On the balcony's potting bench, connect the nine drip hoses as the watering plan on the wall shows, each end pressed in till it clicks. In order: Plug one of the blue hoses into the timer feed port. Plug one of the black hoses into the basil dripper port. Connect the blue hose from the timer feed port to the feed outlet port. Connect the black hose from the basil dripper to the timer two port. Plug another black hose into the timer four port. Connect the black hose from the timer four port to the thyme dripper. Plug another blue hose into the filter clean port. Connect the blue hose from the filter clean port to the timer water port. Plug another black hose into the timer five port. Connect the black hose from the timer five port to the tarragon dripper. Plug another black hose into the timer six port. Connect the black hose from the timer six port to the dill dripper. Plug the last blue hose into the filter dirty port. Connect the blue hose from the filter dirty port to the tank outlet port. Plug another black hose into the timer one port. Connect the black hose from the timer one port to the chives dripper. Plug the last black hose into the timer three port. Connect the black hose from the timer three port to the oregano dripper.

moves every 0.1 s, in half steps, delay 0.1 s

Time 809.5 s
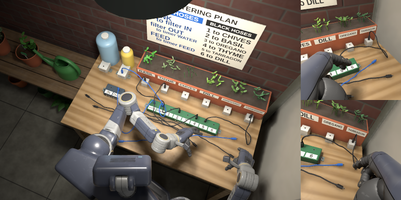C564 R595821325479597516561500579072t515488623i515604624m506543574r490540566l479539560e580835253 L550819343551582474454500411096t515512623i524394624m506393625r490460566l479461560e469806391

hold
hold
hold
R498498498
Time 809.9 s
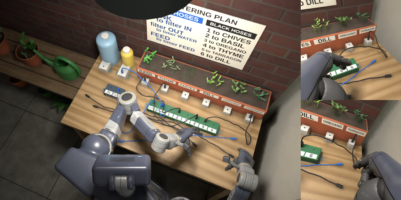C564 R594820325479597515561500580072t515488623i515604624m506543574r490540566l479539560e580835253 L550819343551582473454500411096t515512623i524394624m506393625r490460566l479461560e469806391

hold
hold
R477506519497502495500t500506501i500494501e507492495 L489498517500502500500t500492501i500506501m500507500
R454516539495504493500t500512501i500488501e515480492 L481498533500504500500t500486501i500512501m500513500
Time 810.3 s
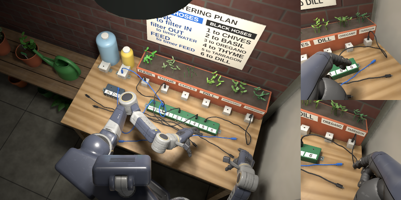C564 R594821325480597515561500579071t515488623i515604624m506543574r490540566l479539560e580835253 L550819343551582473454500411096t515512623i524394624m506394625r490460566l479461560e469806391

R437522553491506491500t500513501i500488501e521476507 L470500548500504500500t500486501i500512500m500513500
R428526560492508489500t500511498i500492499e519482537 L467500560500506500500t501490501i500507499m500513500
R426528563492508489500t500511492i500491489e515488561 L464498561500506500500t501494500i500508499m500512500
R428530562492506489500t500513483i500490484e511488573 L464498561500506498500t500499498i500512500m500512500
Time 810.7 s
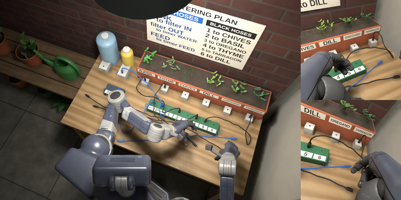C564 R579827339489599509565500576045t516506622i515587624m506543574r490540566l479539560e585830260 L543819356549582471450500413069t515495626i524410625m506413625r490460566l479461560e450809395

R432536558491506491500t500510485i501490484e503490575 L466498562500506498500t500499498i500512500m500512500
R435544555491506491500t500511490i501491491e495496572 L468498562500506500500t500491500i500512500m500512500
R444558548491506491500t501511496i501490497e485506558 L469498560500506500500t500488500i500512500m500512500
R454570539493506493500t501510499i501489500e478518537 L467500560500506500500t500489500i500507500m500505500
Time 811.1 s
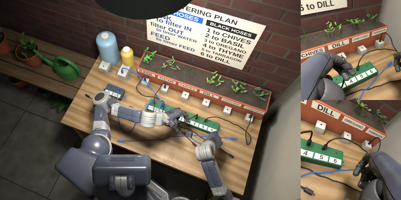C564 R565838351497600502569501572023t516520607i516573608m506543574r490540566l479539560e584829275 L535819370548582469446500416046t515488625i524426625m506428625r490460566l479461560e432812394

R466580527497504495500t501508500i500495500e474528512 L466500562500506500500t500490500i500505500m500504500
R477586517499502496500t501504500i501498500e475534490 L469498560500506500500t500497500i500501500m500501500
R484586510t500496499i501498498m500500499r500500499l500500499e475534480 L469498556500506500500t500497499i500504499m500504499r500500499l500500499
R491580505t500497500i500497500m500500501r500500501l501500500 L472498552500506500500t500497500i500502500m500501500r499500500l501500500
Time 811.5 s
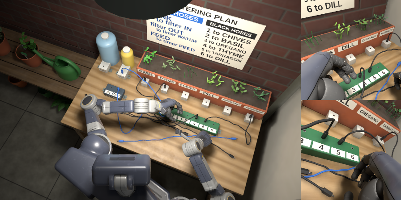C564 R560854356500600500570500571013t517528607i517568608m506543574r490540566l479539560e579834276 L529819382547582466442500418035t515481625i524430625m506431625r490460566l479461559e422814392

R496568501500500500500t500501500m500500501r500500501e472534473 L478500541502506500500t500495500i500501500l501500500
R498552500r500500501e475528480 L486500528r500500501l500500501
R500528498t500500499i500499500 L492500513i500501500m500501500r500499500l500501500
Rt500501499i500497499m500500498r500500498l500500498 Lt500496499i500502499r500499498l500500498
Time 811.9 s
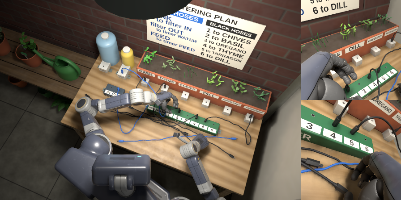C564 R559868356500600500570500571012t517527606i517565608m506543575r490540566l479539560e573842270 L524819391546582465439500420029t515476624i524432625m506432625r490460566l479461560e415815389

Rt500502500i500500499m500500499r500500499l499500500 L498498498t500499500i500499500m500499500r500499500l501500500
Rt500502500i500498499l500500499 Li500499500r500500501l500500501
Ri500501500m500500501r500500501l500500501 Ll500500501
R498500498
L502500498
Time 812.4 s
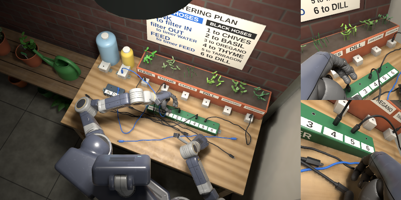C564 R559868356500600500570500571010t517529606i518564607m506543574r490540566l479539559e573842270 L524819391546582466440500420028t515475624i524432625m506431625r490460566l479461560e415815389

L504500499
hold
hold
hold
R502510498500498498500
